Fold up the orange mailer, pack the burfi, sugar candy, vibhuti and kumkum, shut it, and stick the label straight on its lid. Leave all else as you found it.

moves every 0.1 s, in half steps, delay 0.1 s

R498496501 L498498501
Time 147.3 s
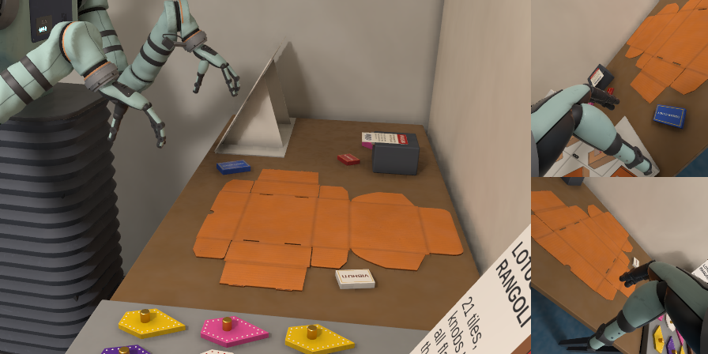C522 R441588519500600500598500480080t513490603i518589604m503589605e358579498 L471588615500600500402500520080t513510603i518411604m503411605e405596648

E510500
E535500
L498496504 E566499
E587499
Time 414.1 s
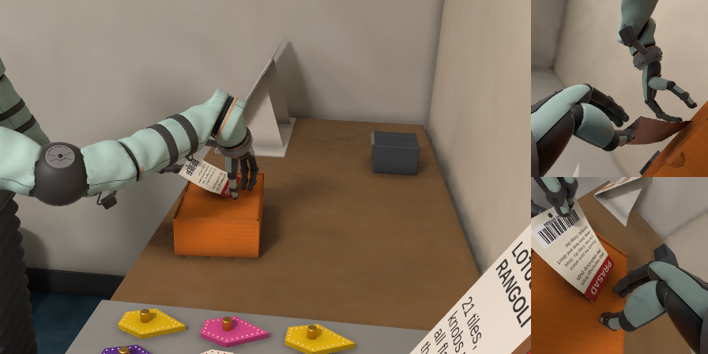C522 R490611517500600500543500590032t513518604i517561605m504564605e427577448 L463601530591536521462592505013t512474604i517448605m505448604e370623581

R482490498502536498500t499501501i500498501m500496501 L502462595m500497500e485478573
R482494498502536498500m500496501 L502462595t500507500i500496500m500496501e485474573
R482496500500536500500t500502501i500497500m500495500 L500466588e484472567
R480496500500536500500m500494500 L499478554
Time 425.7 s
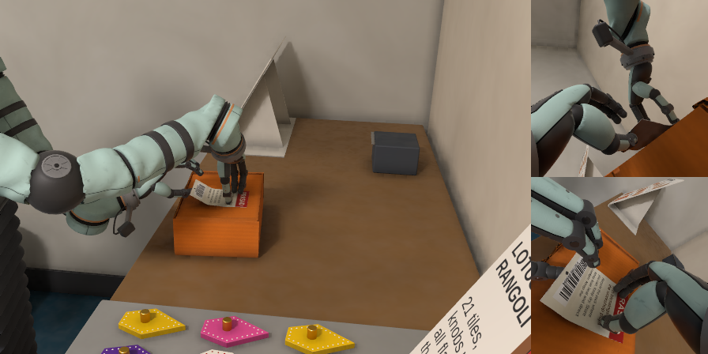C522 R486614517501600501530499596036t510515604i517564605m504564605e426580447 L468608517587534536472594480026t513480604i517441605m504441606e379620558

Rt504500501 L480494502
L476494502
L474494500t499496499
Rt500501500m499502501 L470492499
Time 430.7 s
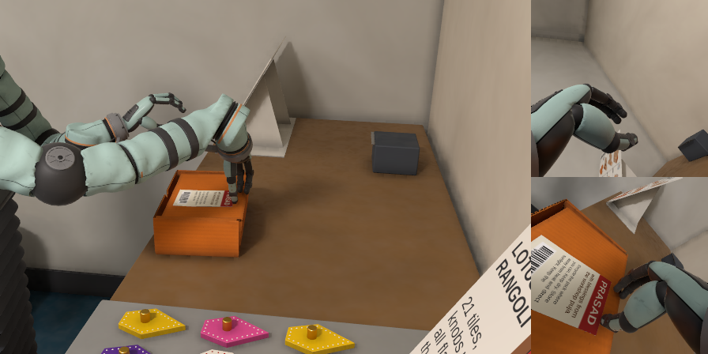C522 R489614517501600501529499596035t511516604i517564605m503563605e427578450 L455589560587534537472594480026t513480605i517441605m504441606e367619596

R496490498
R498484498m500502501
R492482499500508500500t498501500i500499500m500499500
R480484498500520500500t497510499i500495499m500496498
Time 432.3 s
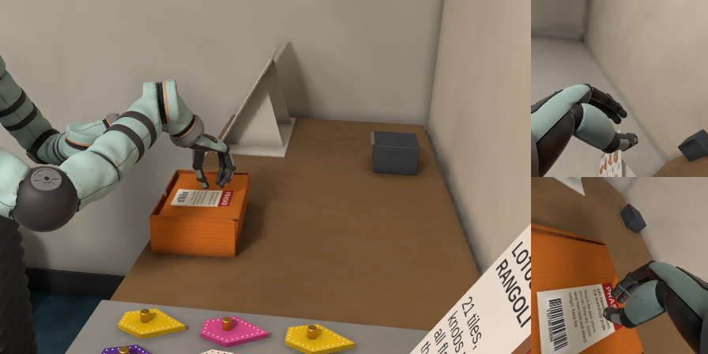C522 R476608517503600501586497551015t513525604i517553605m503554605e424583439 L455589560587534537472594480026t513480605i517441605m504441606e367619596

R480506500502534500500t500505500
R482516500500532500500t501513496i500492497m500495498
R488516499500522500500t500502500i500498500m500498500
Rt501506498i500496499m500497499
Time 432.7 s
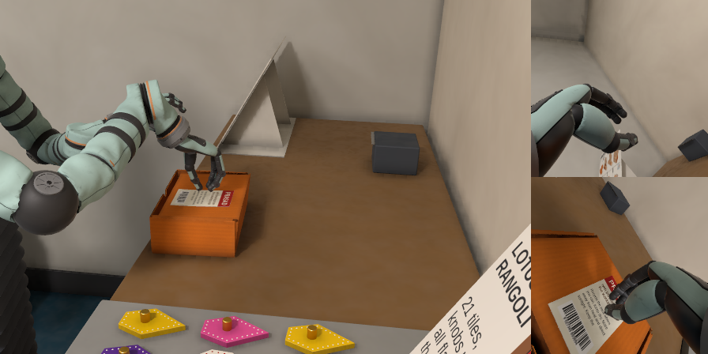C522 R473611517503600501596496527003t513532604i517547605m503548605e423585442 L455589560587534537472594480026t513480605i517441605m504441606e367619596

R496500500500502500500t502514494i499491496m501495498
Rt500497501i500502500m500501500
Rm500502501
R496502500500504498500i501502501
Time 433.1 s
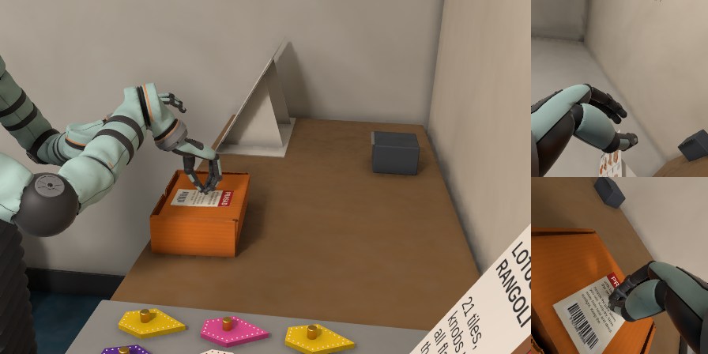C522 R472612517504600501597496523000t513537602i517545604m504545604e423586443 L455589560587534537472594480026t513480605i517441605m504441606e367619596

R496512504500510498500e499502508
R496516504500510498500
R498512502
R498508500t500494500i500506500m500506500
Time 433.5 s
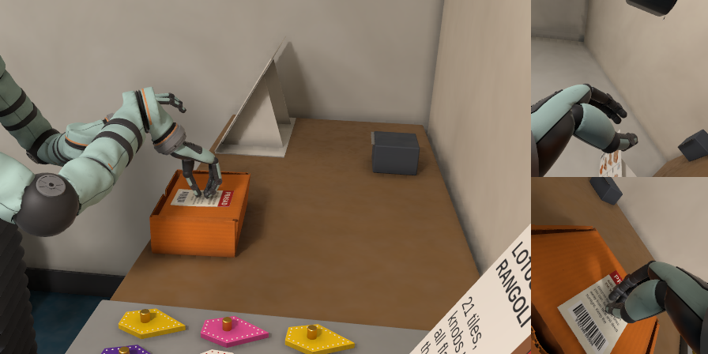C522 R472614518505600501598495518003t513531604i518547605m504547605e422587444 L455589560587534537472594480026t513480605i517441605m504441606e367619596

Rt500492500
R500508500t500491501m500505500
R500508500t500484501i500510500m500510500
Ri500509501m500509501 L495508492500504504500t500497500i500501500m500501500
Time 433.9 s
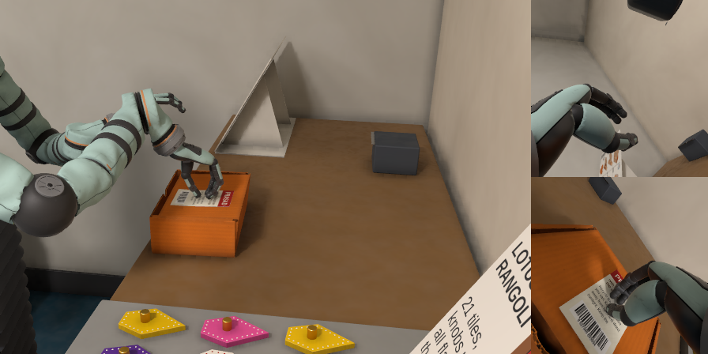C522 R472615518505600501598495517008t512530603i518551604m504551604e422587444 L455589560587534537472594480026t513480605i517441605m504441606e367619596

Rt501478502i500515501m500514501 L484526476499512510500t501492498i500505499m500503499
R496508498t500482502i500510501m500508501 L479540466499518516500t500499500i500502500m500501500
Rt500478500i500515500m500512500 L479544462500520518500t501490498i500506499m500504499
Rt500479500i500507500m500508500 L479544462501518516500t499501500i500500501m500502500e487500511
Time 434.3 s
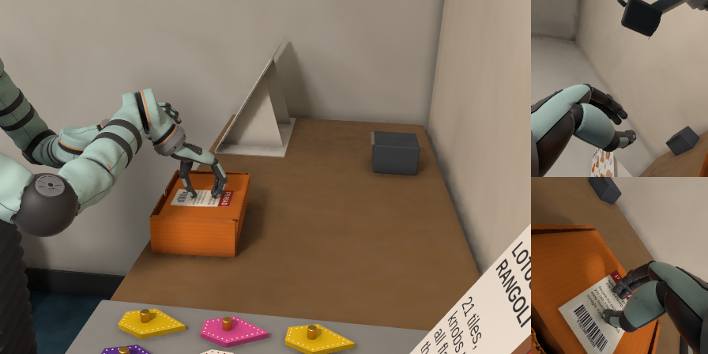C522 R472614518505600501598495517029t513521603i518563605m504564605e422587444 L452595555587540530464592482019t513475604i517445605m504443605e364620597

Rt500473499i500510499m500512499 L479544464499518516500t500496499i500503499
R496510500t500476499i500502500m500509500 L479544464498520518500t501488496i500509497m500505498
R496510500500500498500t500473497i500505500m500511499 L479542462500520518500t500500501i500503500m500504500
Rt500478496i500505500m500505500 L483540460501518516500t500497499i500503499m500502499
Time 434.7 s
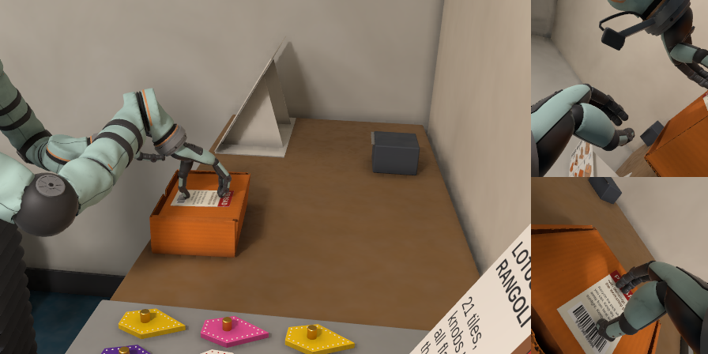C522 R472614518505600501598495517057t513505603i518574605m503575604e422587444 L448606547584551517450586488009t513470603i517449604m504446605e361620599

Rt500478494i500511500m500509500 L488540455499520516500t499506502i500496502m500499501e506498501
Rt500497500i500515499m500513500 L492536451498520518500t499501502i500501502m500503501e514496497
Rt500505503i500515497m500514500 L500534450500518518500i500501501e519498492
Rt500509504i500507498m500515500 L505530446500520518500t500497501i500505500m500504500e523500486
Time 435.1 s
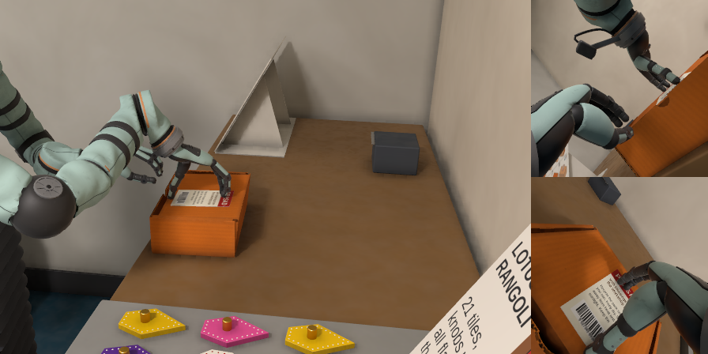C522 R471615518507600501598493517080t513480599i518584605m503583604e422588444 L445615537579561505439579496009t513471604i517449605m504448605e361620598

Ri500501500m500510500 L505528446498520518500t500495500i500506500m500505500e525500486
Rt499507502 L504520458499514512500t500494500i500505500m500505500e521498488
Rt499508503i500498501m500499501 L502508480499508506500t500495500i500505500m500505500
Rm500497501 L499498494t501493498i500506498m500502499
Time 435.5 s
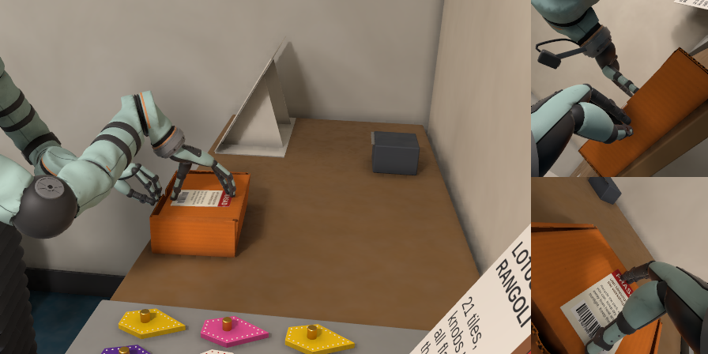C522 R472615518506600501598494517080t513484601i518591604m503598604e422588444 L446622526571570496430572504000t513467605i517455606m504454605e366620595

Rt499509503m500495501 Lt502480491i499515494m500506497
Rt499509503m500493501 Lt504468482i498523488m500510494
Rt499510503i500499500m500492501 Lt507464476i498527484m501513493
Rm500492502 Lt508465476
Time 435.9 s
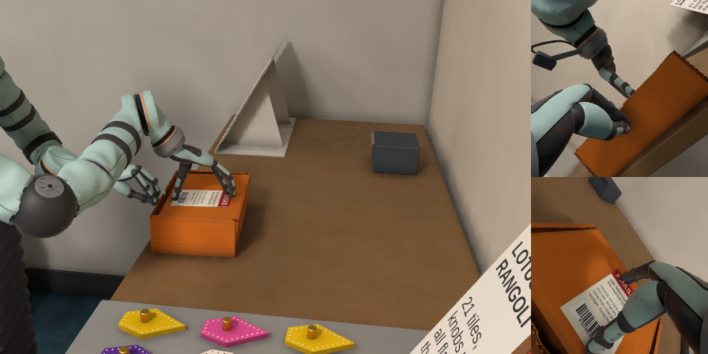C522 R472615518506600501598494517080t513486602i518590604m503596604e422588444 L446622525571571495430571505000t510461603i516458605m503458604e366620595

R498504498t500510503m500492502 Lt508472481i498520487m503510494
Rm500491502 L498496500t507473481i498520487
Rt500510503m500490502 Lt507473481m502511494
Rm500488502 Li498518488
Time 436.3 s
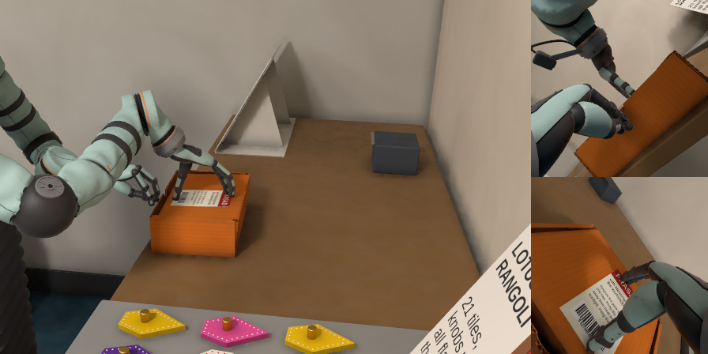C522 R472615518505600501598494517080t513488603i518589604m503595604e422588444 L446622525571571495430571505000t511454601i517465602m502459604e366620595

Rm500487502 Lm502511493
R500500498500500500500m500486502 Lt506474481
R512480501497502510500m500485502
R526458504496504520500t499509502 L498498500
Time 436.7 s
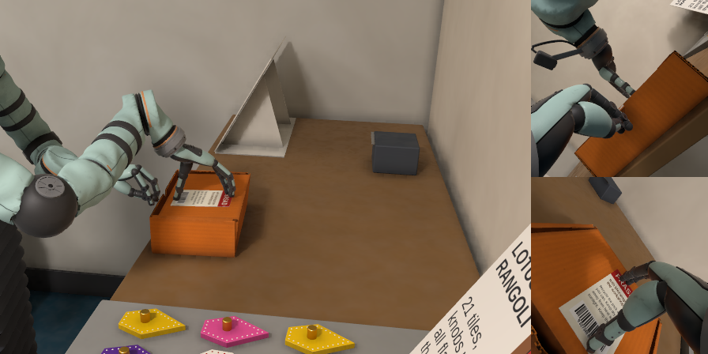C522 R472615518505600501598495517080t513490603i518589604m503593605e422587444 L446622525571571495430571505000t511454600i517465602m503459604e366620595

R545456508496506528500t499500500m500498500
R559472509495508532500t500494498m500506499 L500498500
R562492507497508532500t500492498m500508499 L508498499
R554512505498506528500 L516496497
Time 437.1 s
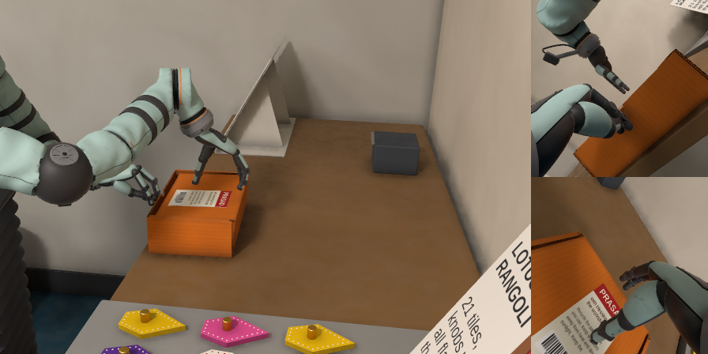C522 R481608519485599498598516513078t512495605i518589604m503584606e427577455 L446622525571571495430571505000t511453600i517465602m503459604e366620595

R530536503499504516500m500503500 L520496498
R506550499 L522496498
R498536496 L522496496
L520498496
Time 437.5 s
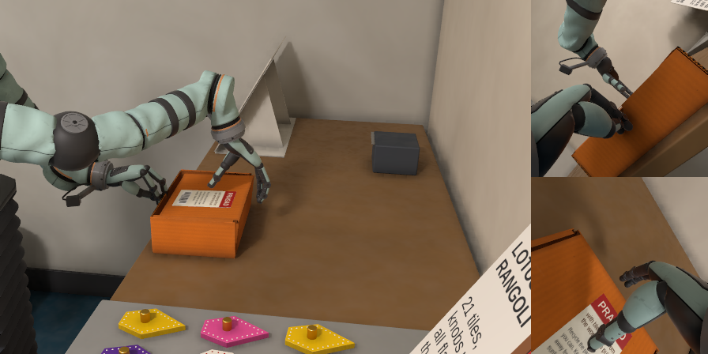C522 R488616520470595497595530509080t512490603i518589604m503589605e426571466 L450622525571571495430571505000t511453600i517465602m503459604e369619594

L520498498
L522496498e522492498
L522496498e524490496
L520498498
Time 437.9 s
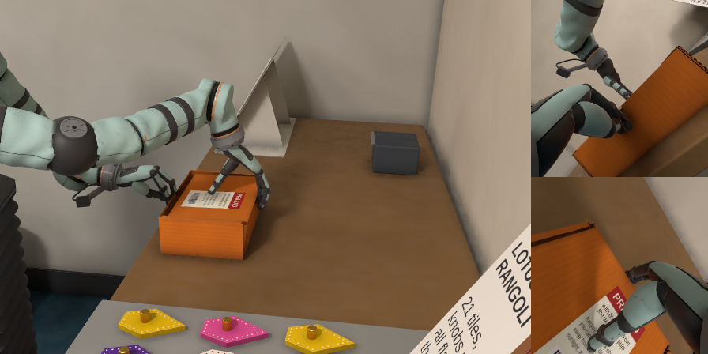C522 R488617520471596497595529509080t512490603i518591603m503590605e426572466 L455622524571571495430571505000t511453600i517465602m503460603e372618593

Ri500496502 L514498499
hold
Ri501493503
Ri501490504
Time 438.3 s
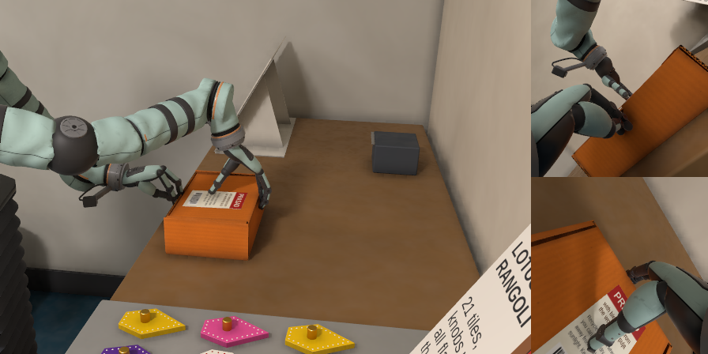C522 R489617520471596497595529509080t512490603i517595602m503590605e426572466 L458622524571570495430571505000t511453600i517465602m503461603e374618593

Ri501489504
Ri501489504 Lt506476483m501508495
R494498499i500488504 L500498500t506480487i498515491m501506496
R506494499i500488504 L490498499t505484490i498512493m501504497
R516482495 L477492506500498500500t503486492i498510494m500502498
R515446489 L459472531500492498500t503494496i499505497m500497501
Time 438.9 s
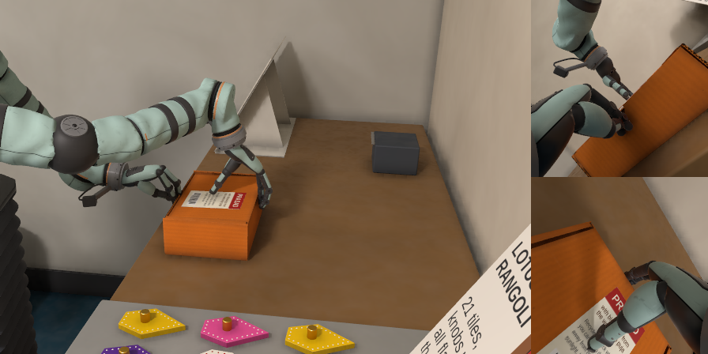C522 R490617520471596497595529509080t512490603i518587605m503590605e426571467 L457622524571570495430571505000t512453600i517465603m504464601e374618593

R506414480500498498500i500503499 L451452558500488496500t502504501i500498500m500494503e461500535
R490412457501496492500i500507498 L469444576501484494500t501519504i500486502m499487504e472490542
R478428430501494484500i500507498 L494444586503482494500t501515505i501489503m499490505e484484543
R472446411504492482500 L510446587503482494500t501520506i500484504m499484506e490480541
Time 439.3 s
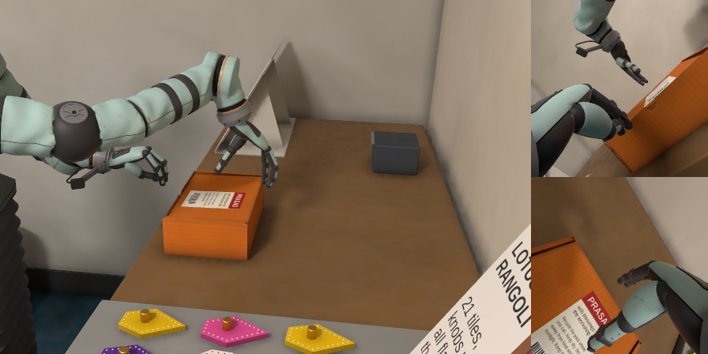C522 R491602515474597497596526511080t512490603i518585606m503590605e428567461 L450614536573569500431573499000t512454599i518464602m504463600e366618599

R466456405504492482500 L514444588501482494500t501518506i501487505m500487506e492478539
R462460404501492484500 L514442590501482494500t501523506i501482505m499484506e492476539
R462462406501492484500 L510446585501484494500t501529506i501479504m499480506e495476536
R464460406503494484500e471504397 L505466553501490494500t502533506i502471505m499475507e498484522
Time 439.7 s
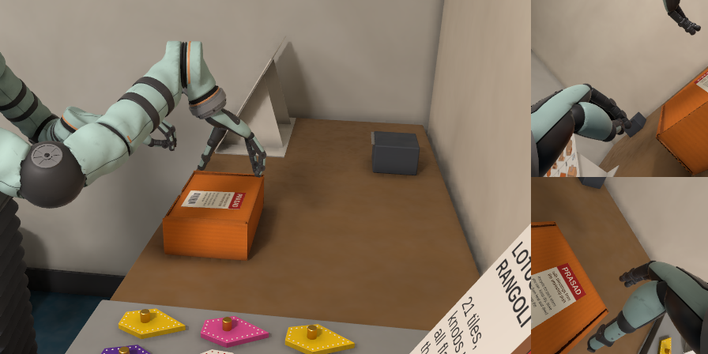C522 R485592496489599498598511517080t512490603i518589604m503590605e427573436 L453602556575566510435575491000t511454598i517463601m504462599e364613609

R468462413503494484500 Lt501538507i502470506m499470508
R479476446501496492500 L500494500t501539508i501470507m499471508
R492492479 L498496498502498500500m499472509
Li501471507m499473509
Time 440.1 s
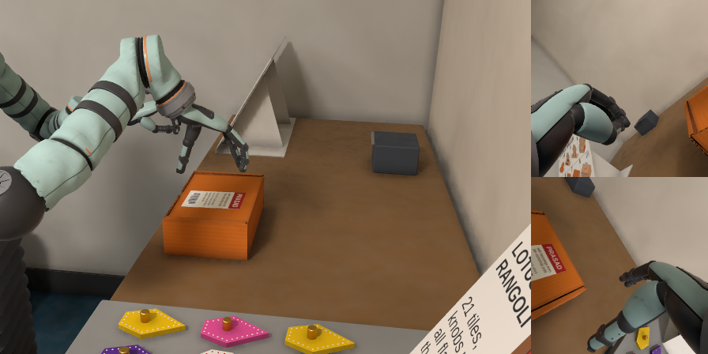C522 R479585479501600500598499521080t512490603i518589604m503590605e421574417 L454598563576564513437577488000t511454596i517461598m504459596e363611612

Lm499474509
R496498502500500500500 Lt501539508i501472507
Li501471508
Lt501538508
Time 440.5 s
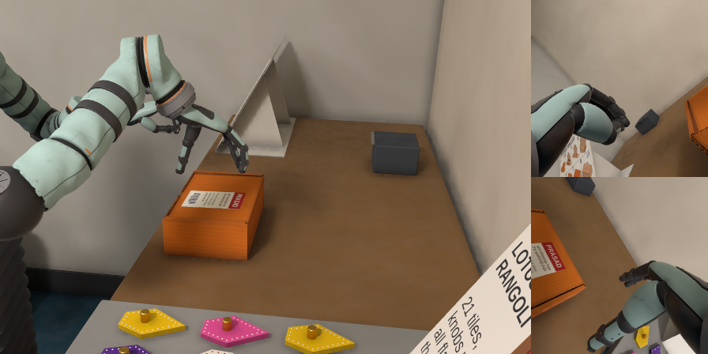C522 R479585479500600500598500521080t512490603i518589604m503590605e421574417 L454598563575564514437577488000t511454596i517461598m504458595e364611612

Lt501540508
hold
hold
L496496500
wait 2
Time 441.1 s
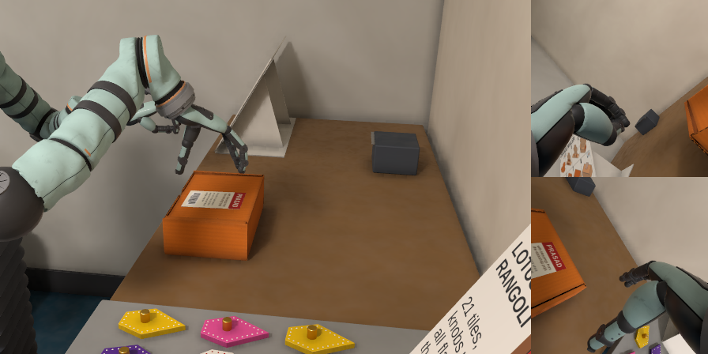C522 R479585479500600500598500521080t512490603i518589604m503590605e421574417 L454598563575564514437577488000t511454596i517461598m504459595e364611612

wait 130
Lt501528509i501478508m499480510
Lt501529509i501478507
Lt501534509i501473508m499480509
Lt501538508i501471507m499472509
Lt500543509i502463508m499467510
Lt500550509i503456508m498459510
Lt501552509i502455508m498458511
Lt500546503i499468500m500467506
Lt502520496i498487497m501484499
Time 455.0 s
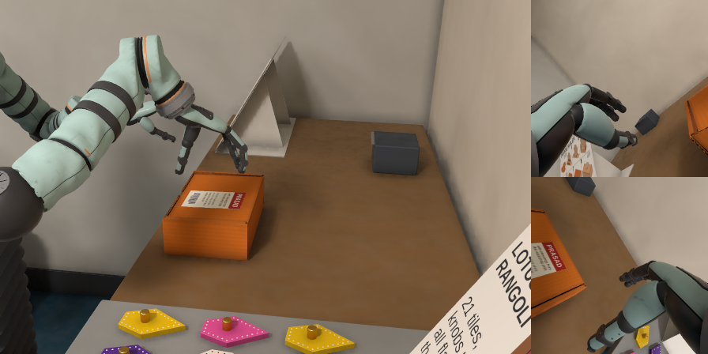C522 R479585479500600500598500521080t512490603i518589604m503590605e421574417 L453598563575564514437577488053t511491607i520424607m502426606e363611612

hold
hold
hold
hold
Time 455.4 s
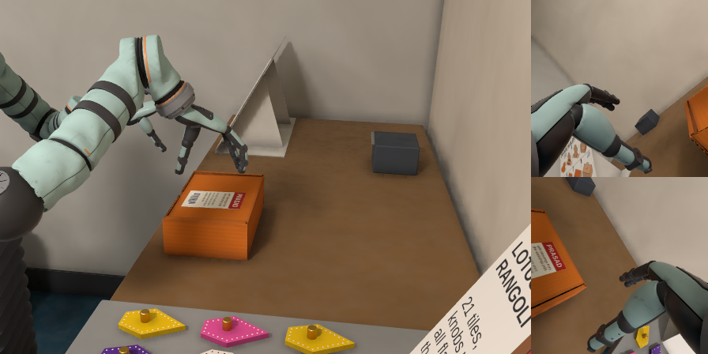C522 R479585479500600500598500521080t512490603i518589604m503590605e421574417 L453598563575564514437577488080t513510603i518411604m503411605e363611612

hold
hold
hold
hold
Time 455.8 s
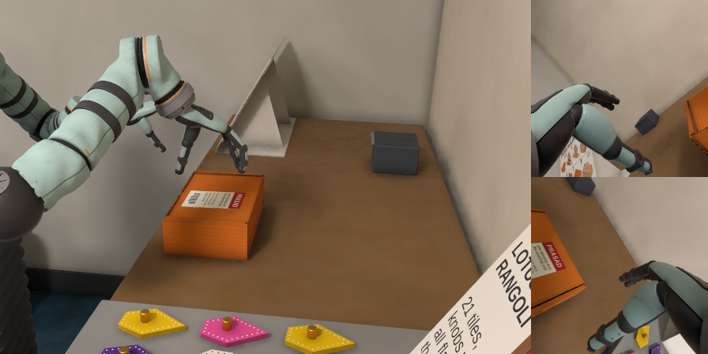C522 R479585479500600500598500521080t512490603i518589604m503590605e421574417 L453598563575564514437577488080t513511603i518411604m503410605e363611612

hold
hold
hold
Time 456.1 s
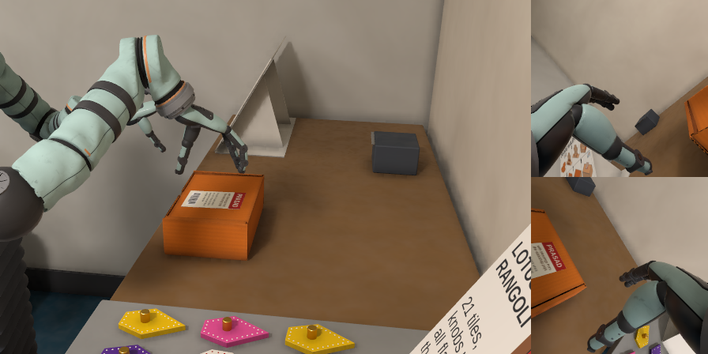C522 R479585479500600500598500521080t512490603i518589604m503590605e421574417 L453598563575564514437577488080t513511603i518411604m503410605e363611612

hold
hold
hold
hold
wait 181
done
